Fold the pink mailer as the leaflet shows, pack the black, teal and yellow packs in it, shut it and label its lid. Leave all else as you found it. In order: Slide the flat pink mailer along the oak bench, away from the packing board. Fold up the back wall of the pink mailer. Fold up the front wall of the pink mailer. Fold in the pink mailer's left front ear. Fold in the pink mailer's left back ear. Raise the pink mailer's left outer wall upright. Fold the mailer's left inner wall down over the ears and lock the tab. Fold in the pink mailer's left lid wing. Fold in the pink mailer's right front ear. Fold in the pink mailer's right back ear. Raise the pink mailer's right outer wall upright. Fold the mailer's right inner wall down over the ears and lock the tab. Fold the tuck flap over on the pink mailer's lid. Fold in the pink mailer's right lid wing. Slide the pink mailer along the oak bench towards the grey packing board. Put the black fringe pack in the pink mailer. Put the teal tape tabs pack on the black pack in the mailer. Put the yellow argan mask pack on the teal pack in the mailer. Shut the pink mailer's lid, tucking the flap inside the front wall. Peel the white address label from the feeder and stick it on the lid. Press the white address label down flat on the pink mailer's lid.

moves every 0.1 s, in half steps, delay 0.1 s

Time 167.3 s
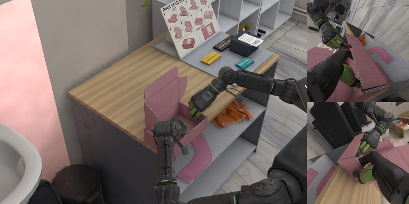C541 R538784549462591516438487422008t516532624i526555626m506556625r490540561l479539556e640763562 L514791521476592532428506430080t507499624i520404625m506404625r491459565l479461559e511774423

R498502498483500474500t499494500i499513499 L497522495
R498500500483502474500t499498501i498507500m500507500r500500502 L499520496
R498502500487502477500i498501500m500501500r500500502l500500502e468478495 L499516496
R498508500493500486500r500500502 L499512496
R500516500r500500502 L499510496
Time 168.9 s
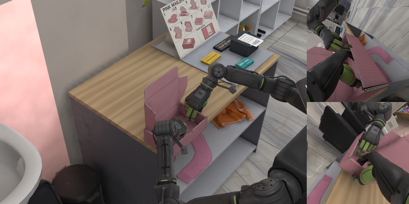C541 R538786549483599502435490424029t515525625i524569625m507569625r490540562l479539560e630759561 L513791521477592531428505431080t508499624i522403625m506404625r491459565l479461559e511774423

R505410507499500514500 L499518496
R505394515496502518500t500492499r500501498e512462513 L499524496
R504408529486508517500r500500495 L499532496
R500422545475512519500r500500495 L499536496
R497428553471514520500r500500498
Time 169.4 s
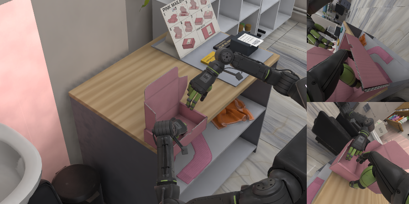C541 R540765552472596498435479427072t515504624i524590625m507590625r490540569l479539560e633752563 L514791521476592532428506431081t508500624i522403625m506404625r491459565l479461559e511774423

R495434552472514516500r500500499 L497536497
R490444547471516512500r500500499
R483456539472518506500
R476466534471520500500
R473474529470520495500
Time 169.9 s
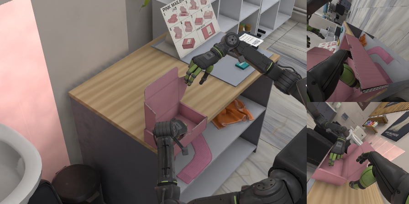C541 R538748564457588479430453446072t515503624i524590625m507590625r490540566l479539560e633750563 L514791521476592533428506431081t507500624i521404625m506404625r491459565l479461559e511774422

R470480526471520494500
R470482524471522492500
R469482520471522492500
R462484512473518494500
R448486484475510501500
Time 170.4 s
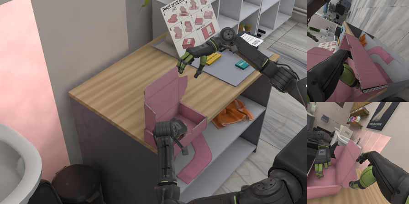C541 R531741570456582463419446475072t515503624i524590625m507590625r490540566l479539560e627746562 L514791521476592533428506431081t507500624i521404625m506404625r491459565l479461559e511774422

R434490455478502507500e464508480
R428498437483498511500e462514477
R434498436489494514500
R462498457504490519500
R492500482518488522500
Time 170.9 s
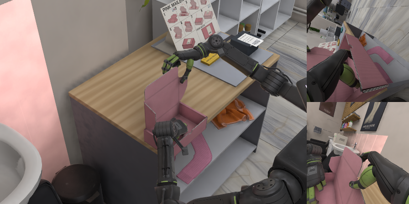C541 R514738558451571450423438487072t515503624i524590625m507590625r490540566l479539560e616747556 L514791521476592533428506431081t507500624i521404625m506404625r491459565l479461559e511774422

R506500493523488524500
R506498493526488522500
R506500493526488522500
R506500493526486522500
R505500495526486522500
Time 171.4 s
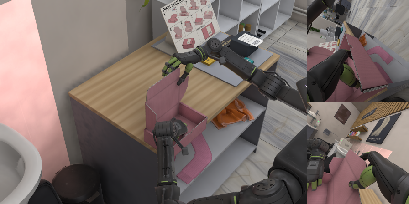C541 R514738555441569459440428465073t517503624i523590625m507590625r490540566l479539560e616751555 L514791521476592533428506431081t507500624i521404625m506404625r491459565l479461559e511774422

R505502495526486520500t496501500i501501500
R507504495529488519500t493501500
R509504496531486519500t490501500
R511506498531486517500t487501500
R512506501532486513500t485500500e506484510
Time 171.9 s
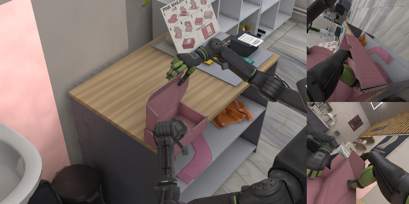C541 R516738553433567468458430442072t524504624i522591625m507590625r490540566l479539560e616753555 L514791521476592533428506431081t507500624i521404625m506404625r491459565l479461559e511774422

R514508503535484508500t483499499i503499500e503478507
R515508505536482502500t481497499e497470503
R514510509536484496500t480495498i504496500
R514512511537486490500t480494497
R512514509536488485500t483492497i504495501
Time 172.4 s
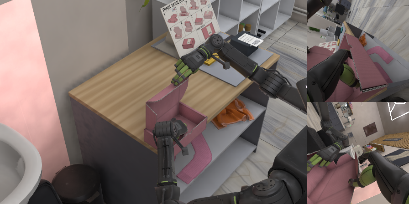C541 R521740553434573481471452417068t515509625i522593625m507590625r490540566l479539560e616746556 L514791521476591533428506430081t507499624i521403625m506404625r491459565l479461559e511774422

R507514504534492483500t488491498
R503516503533498481500t495492499i503495501
R500516500531502478500t499492499
R498516500532508476500t502494499i501496500
R496516499531512478500t504495500
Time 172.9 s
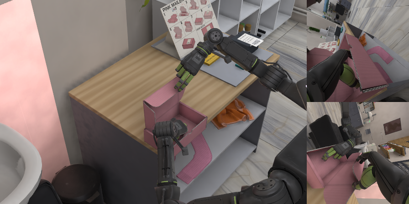C541 R523743553448585502468483407074t506502623i526591626m507590625r490540566l479539560e614737555 L514791521476592533428506430081t507500624i521403625m506404625r491459565l479461559e511774423

R495516497529514480500t506500501i499497500m500499500
R493514496524516483500t507510502i498496500m500496500r500500498l500500499
R494508499514510491500t506517501i498495500m500493500r500500497l500500497
Rt504502500i499502500m500501501r500500501l499500500
Rr500500501l500500501
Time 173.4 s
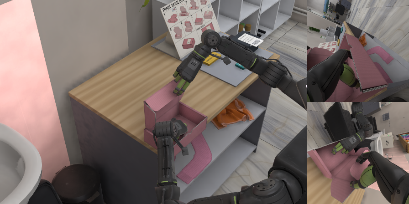C541 R523745552460589524458506409065t513508625i524587625m506588625r490540565l479539559e613733555 L514791521476591533428506430081t507500624i521403625m506404625r491459565l479461559e511774423

Ri500504500
Rm501503501
R503506503497502497500
R537502498486510499500m501503500
R570500497473516502500m501502500e574536543
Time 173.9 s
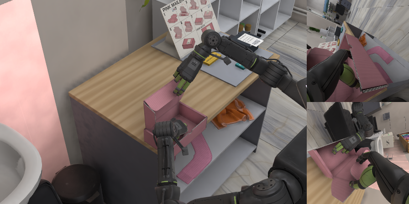C541 R523745552461589524458506410071t515504624i524590625m506590625r490540566l479539559e613734555 L514791521476592533428506430081t507500623i521403625m506404625r491459565l479461559e511774422

R583502504469520503500
R577508513467520503500m500499500
R561520528467520503500
R548528543469522503500m499498500
R541534556469522503500
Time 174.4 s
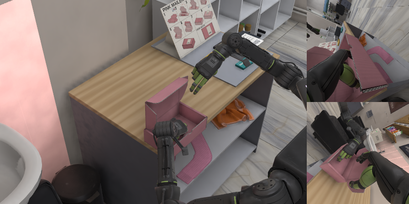C541 R544748555460592505441479422072t515504624i524590625m507592625r490540566l479539559e638748565 L514791521476592533428506431081t507500623i521404625m506404625r491459565l479461559e511774422

R536538561469520503500
R536540561469520503500
R531538556469520501500
R511530543471520494500e523512499
R489522530474520486500
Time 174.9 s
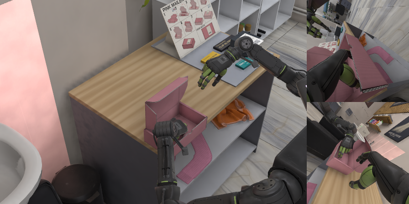C541 R553757568457590488430459442072t515504624i524590625m506590625r490540566l479539559e649757566 L514791521476592533428506431081t507500623i521404625m506404625r491459565l479461559e511774422

R482516525475520484500
R483516521473520484500
R483516521473520484500
R481516522475520484500
R478516524474520486500
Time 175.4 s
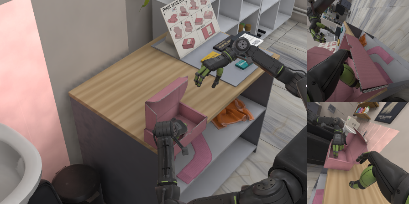C541 R551762575466589471414458470072t515504624i524590625m506590625r490540566l479539559e646756565 L514791521476592533428506431081t507500623i521404625m506404625r491459565l479461559e511774422

R472516527472520488500
R457518529473522494500
R442518522476524499500
R431520489483522504500
R438518458490514508500
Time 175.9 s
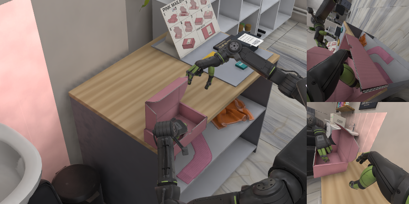C541 R542766580465583457409460496072t515504624i524590625m506590625r490540566l479539559e638756564 L514791521476592533428506431081t507500623i521404625m506404625r491459565l479461559e511774422

R479512448503502507500e521524498
R522502456514490503500
R540500458518486502500
R533502452522488503500
R512500443525498506500
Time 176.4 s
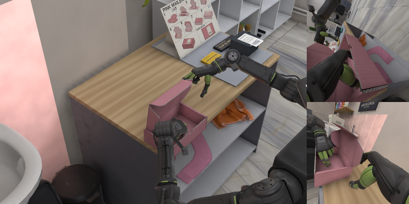C541 R539768569461583460410456494072t515504624i523591625m506590625r490540566l479539559e643762563 L514791521476592533428506431081t507500623i521404625m506404625r491459565l479461559e511774422

R491496437529504508500
R474490443533508509500
R458488456532512505500i503501500
R442486475527516500500i503502500
R431488489521518496500i501501500
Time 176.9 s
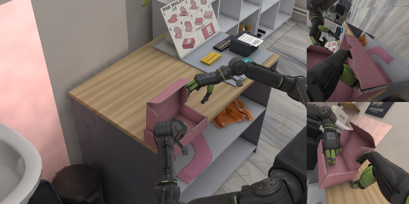C541 R537767557455588487412454487070t515504624i523589626m505588625r490540566l479539559e649761564 L514791521476592533428506431081t507500623i521404625m506404625r491459565l479461559e511774422

R427490498516518493500m502504500
R434492504512516492500i499500500m501505500
R458496505
Rm500507500
R495502505500502498500
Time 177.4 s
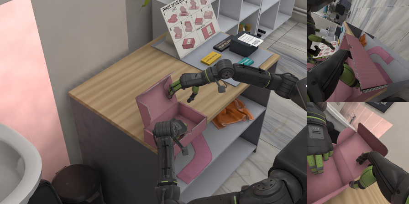C541 R522764556458591504409459494070t515504624i524590625m507586625r490540566l479539559e634756563 L514791521476592533428506430081t507500623i521403625m506404625r491459565l479461559e511774422

Rm500508500
Rm499509500
R502502500t500509500i500493500m499495501
R523502487497498497500t500513500i500488500m499489501
R547504473495498493500t500513500i500489500m499488500e538496513
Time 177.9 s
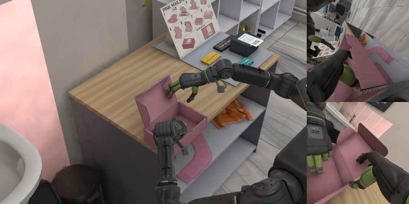C541 R523764555459591504409459494063t515508624i524586626m507586625r490540566l479539559e635756563 L514791521476592533428506431081t506500623i521404625m506404625r491459565l479461559e511774422

R557504465493498492500t500511500i500488500m500488500
R559502464493498492500t500510500i500490500m500495500
R559502464493496492500t500502500i500494500m500495500
R552502467498494491500t500502500i500496500m500497500
R529504482506484491500t500499500m500499500
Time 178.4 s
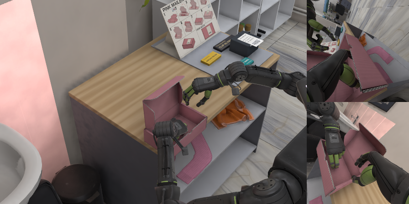C541 R539764545464593499407464493034t515522624i524571626m506571625r490540566l479539559e647756566 L514791521476592533428506431081t507500623i521403625m506404625r491459565l479461559e511774422

R506506499516474491500t500511498i499494498m500495498r500500499l500500499
R496508507520468492500t499500500i500499500m500499500r500500501l501500500
R494506507520468492500t500510498i499496499m500494499r500500499l500500499
R494506507520468492500t500497501i500503501m500502501r500500501l500500501
R494506507520468492500
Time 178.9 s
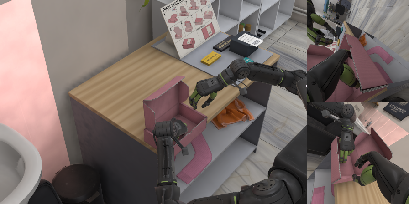C541 R542765545470595505409473469026t515526624i523567625m506568625r490540566l479539559e645753566 L514791521476592533428506431081t507500623i521404625m506404625r491459565l479461559e511774422

R496508507520470492500m500503501
R496506507522470493500
R496506507522468493500
R497506505520468492500
R496506507520470492500
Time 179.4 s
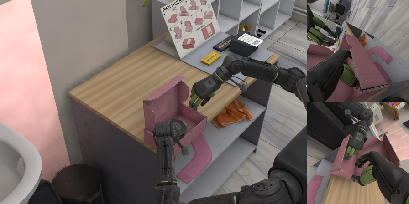C541 R541767547474595516421488439030t515524624i523569626m506569626r490540566l478539560e639750565 L514791521476592533428506431081t507500623i521404625m506404625r491459565l479461559e511774422

R497506505518472494500
R497504503511484496500
hold
hold
R498528502
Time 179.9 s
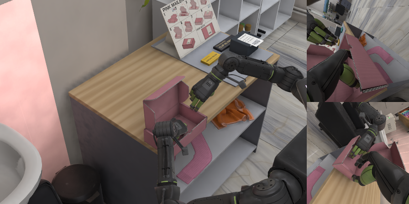C541 R541768548474594523434500425030t515524624i523569626m506569626r490540566l478539560e636748565 L514791521476592533428506431081t507500623i521404625m506404625r491459565l479461559e511774422

R496554501t500505500i500495500m500495500
R496566501t500505499i500498499m500498499r500500499l501500499e511526498
R496560501t500505500i500496500m500496500l501500500
R498538502t500504499m500498499
Rt500501500m500498500
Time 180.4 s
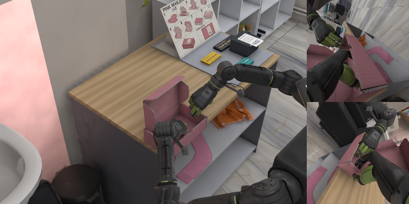C541 R541780548474594523434500425022t515529624i523566625m506566625r490540566l479539559e638754564 L514791521476592533428506431081t507500623i521404625m506404625r491459565l479461559e511774422

Rt500503499i500499499m500498499
Rt500502501i500495500m500496501
hold
Rt500502501m500496501
Rt500504500i500494500m500494500
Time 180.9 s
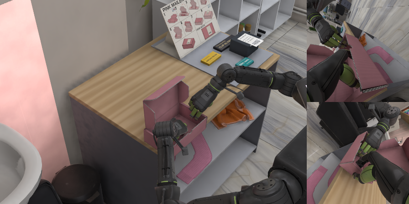C541 R541782548474594523434500425014t515532625i523560626m506561626r490540566l479539560e638754564 L514791521476592533428506431081t507500623i521404625m506404625r491459565l479461559e511774422

Rt500505500i500494500m500494500
Rt500505500i500496500m500496500
R498502502t500501500i500497499m500497499
Rt500506497i499495498m500496497l500500499
Rt501511495i499493497m499493496r500500497l500500497
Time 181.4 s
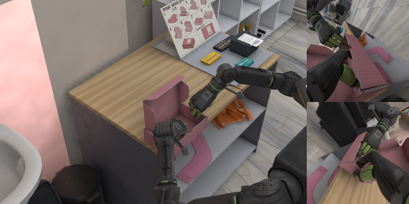C541 R541781547474594523434500425007t515535625i524557626m507557626r490540566l479539560e638754564 L514791521476592533428506431081t507500623i521403625m506404625r491459565l479461559e511774422

Rt501514495i498492497
Rt501513496r500500497l501500497 L496528499
Rr500500497l501501498 L491494502494494499500
Rl501501498 L489458506494488499500
Rr500500497l500500498 L493454505498490500500
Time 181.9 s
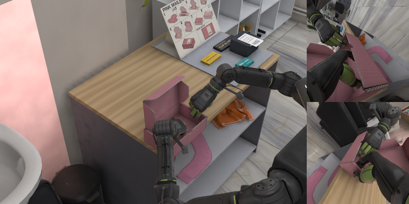C541 R540782548474594523434500425005t515536624i523556626m506556625r490540561l479540555e638754564 L512788521476593529431504427082t514501624i523404625m506404625r491459565l479461559e510772424

Lt501502500m500499500r500501501l500500501
Rr500501497l500500498 L505492497
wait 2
Rr499501498l500501499
hold
L503498497
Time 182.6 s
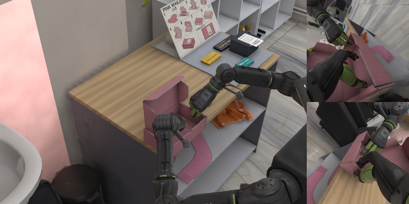C541 R540782548474594523434500425005t515536624i523556625m506556625r490541557l479540552e638754564 L512785522475593528433504426084t514503624i524404625m506404625r491460566l479461559e510771425

Rr500502499l500501499
hold
hold
B501498500
B504490500
B509480501
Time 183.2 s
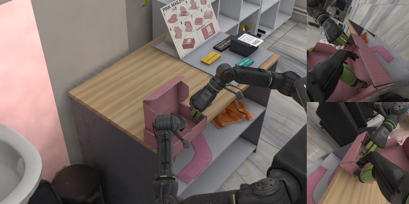C541 R541782548474594523434500425005t515536624i523556626m506556625r490543556l478542551e638754564 L512785521475593529432505426084t514503624i524404625m506404625r491460566l479461559e510771425

B514469502
B519460502
B522452502
B524446502
B525443503
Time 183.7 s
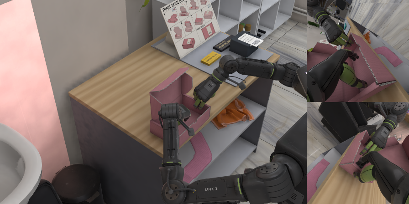C541 R547782566474594522434500425005t515536624i523556625m506556625r490543556l478542551e644754583 L519785539475593528433505426084t514503624i524404625m506404625r491460566l479461559e516771443

B527441503
B527440503
B526442502
B524447502
B522453502
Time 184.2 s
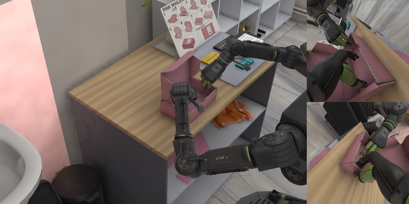C541 R558782598474594522435500424005t515536624i523556625m506556625r490543556l478542551e655754615 L530785571475593528434504425084t514503624i524404625m506404625r491460566l479461559e529771474

B518460502
B514468502
B510478501
B505489500
hold
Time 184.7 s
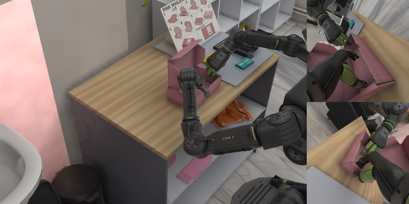C541 R565782618474594522436500423005t515536624i523556625m506556625r490543556l478542551e661754637 L537785591474593528434504425084t514503624i524404625m506404625r491460566l479461559e536771494

hold
hold
hold
hold
Rt503513496
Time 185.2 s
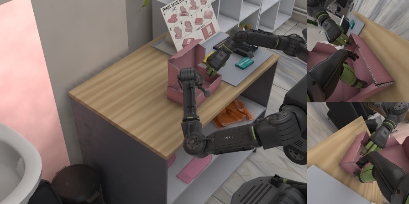C541 R565782618474594522436500423005t515536624i523556625m506556625r490543556l478542551e662754637 L537785591474593528434505425084t514503624i524404625m506404625r491460566l479461559e536771495

hold
hold
R502498498t502509497i499496498m500496498 L510454492500498500500
Rt500503499i500499499m500499499 L518412483500494498500
Rt500499500i500501500m500501500 L513404476499486494500
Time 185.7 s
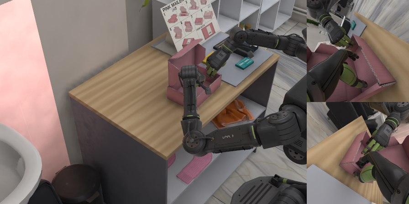C541 R565782618474594522436500423006t515536624i523556625m506557625r490543556l478542551e662754637 L538779590474593528435505424084t515503624i524404625m506404625r491460566l479461559e536769495

R502490498t500497500i500503500m500503500 L503428470497480485500t500494500i500506500m500506500
R510454494t500495500i500506500m500506500 L491458467498476479500
R520416494t500481500i500519500m500518500r500499502l500500503 L485480468497474475500t500495500i500505500m500506500
R538422521500502500500t500472500i500525500m500525500r500498506l500499504 L483490466497474475500t500497500i500503500m500502500
R554450553498506500500t500474500i500526500m500524500r500499504l501498506 L481494465497472475500t501492500i500505500m500504500r499499498l500500499
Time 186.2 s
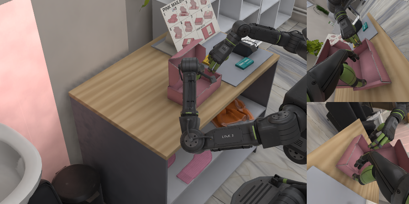C541 R567770618474594522436500424031t515523625i524570626m506570626r490542557l478542553e662750638 L537765582486597522453513413072t515497624i524410625m506410625r491460566l479461559e533763492

R547478568496518499500m500517500r500497504l501499503 L481494467495472474500t500499500i500501500m500501500r499500500l501500500
R530492570492530500500i500508500r500498504l500500502 L482494469495474474500i500499500
R513498562490536500500l500500502 L480494469497474475500r500500501l500500501
R506500557492536498500 L479494467498472473500
R503500552492536498500r500501502e514490503 L479494465497472475500
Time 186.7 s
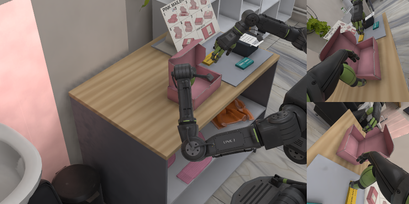C541 R576766636479595522420496440074t515502624i524591626m506591626r490539564l478540558e672748641 L532764573505598518481519404069t515495624i524411625m506411625r490460566l479461560e533764483

R503498552492538500500 L481494465497472475500
R504498554492538500500l501499501 L483494466495472474500
R503498552492536500500 L481496465495474474500
R503500552492536500500 L481496465497474475500
R505500552492536500500 L481496465497472475500
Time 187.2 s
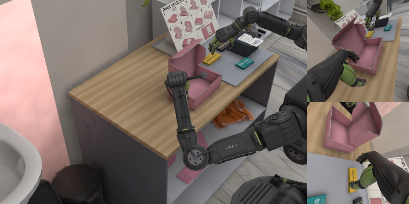C541 R577767652488597519403493475074t515502624i524591626m506591626r490540566l479539559e675746641 L527763563526595519514516402069t515496624i524411625m506411625r490460566l478461560e534765472

R505498552492536498500 L481494465497472475500
R505498552492536498500 L481494465497474475500
R503498552492536500500 L481496465496474472500
R502498554492536500500 L481496465495472474500
R503498552492536500500 L483496466497472475500
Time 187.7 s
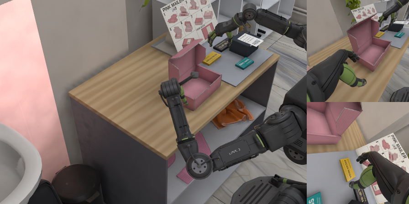C541 R578767666494599514401493510074t515502624i524591626m506591626r490540566l479539559e674745641 L522762554542587526542506409069t515496624i524411625m506411625r490460566l478461560e535764462

R505500552492536500500 L485494468497474477500
R506500555492538498500 L490496479497484485500
R504500554492538498500 L498498491
R505498552494536501500
R505500552494536501500
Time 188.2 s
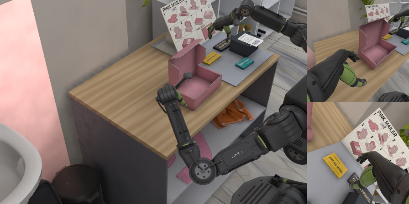C541 R579768681499600507410496543074t515502624i524591626m506591626r490540566l479539559e669743640 L520761550549582530553500415069t515496624i524411625m506411625r490460566l478461560e537763457

R507502553492536500500
R507510551492534498500
R513532536494530499500e490498498
R518554518496522499500
R515540507498512502500
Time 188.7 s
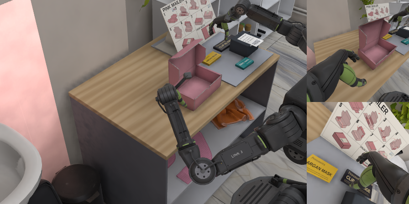C541 R581773691500600501425500567074t515502624i523591626m506591626r490540566l479539559e664741640 L520761550549582530553500415069t515496624i524411625m506411625r490460566l478461560e537763457

hold
hold
R502498498
hold
hold
R502498498
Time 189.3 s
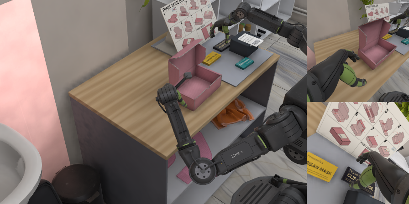C541 R582777692500600500427500569074t515502624i524591626m506591626r490540566l479539559e666743640 L520761550549582530553500415069t515496624i524411625m506411625r490460566l478461560e537763457

R507496497
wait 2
R502498498
hold
R502500498
R507528497
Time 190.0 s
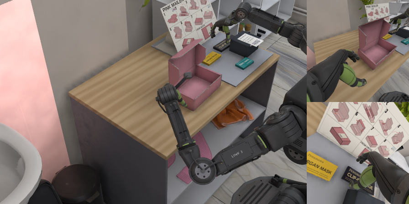C541 R583776691500600500427500569074t515502624i524591626m506591626r490540566l479539559e667743640 L520761550549582530553500415069t515496624i524411625m506411625r490460566l478461560e537763457

R513560497
R513562497
R509542498
R505518497
hold
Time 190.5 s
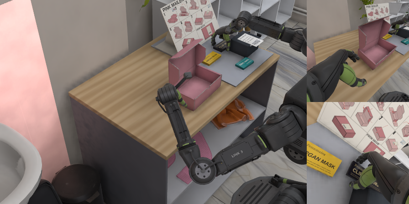C541 R585789691500600500427500569074t515502624i524591626m506591626r490540566l479539559e670749640 L520761550549582530553500415069t515496624i524411625m506411625r490460566l478461560e537763457

R502498498
Rt500504500i500498500m500497500
Rt500505500i500496500m500495500
Rt500505500
Rt500505500i500496500m500495500
Rt500504500i500496500m500495500
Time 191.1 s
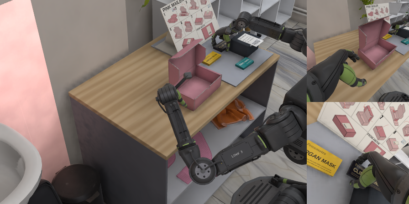C541 R585789691500600500427500569066t515507624i523587626m506588626r490540566l479539559e670750640 L520761550549582530553500415069t515496624i524411625m506411625r490460566l478461560e537763457

Rt500504500i500496500m500495500
Rt500504500i500496500m500495500
Rt500504500i500496500m500495500
Rt500504500i500495500m500495500
Rt500499500m500494500
